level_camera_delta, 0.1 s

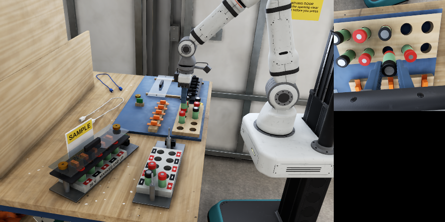R 87 550 1153, 0 100 0, -18 0 -98, 25. Camera 667, 1 47 88, 100 -2 0

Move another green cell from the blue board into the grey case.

R494464472500500500476
